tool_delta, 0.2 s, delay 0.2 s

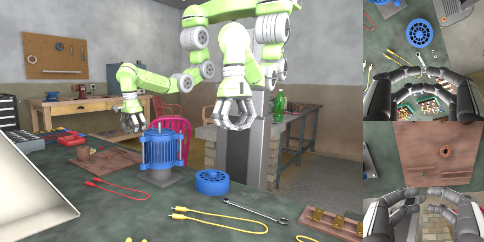R -205 241 1001, 7 100 7, -73 1 69, 14, tips 18 -15 131, 18 15 131, -18 15 130, -18 -15 131. L 152 149 651, 4 100 -8, 91 0 42, 8, tips 18 12 131, 18 -12 131, -18 -6 130, -18 6 130. Base. Camera 356, 0 18 98, 100 -1 0

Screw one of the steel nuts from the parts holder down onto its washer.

R503503575499501495501t500500500i500500500m500500500r500500500 L558422478502501522492t500496498i500507497m500503499r500497499 B500500500
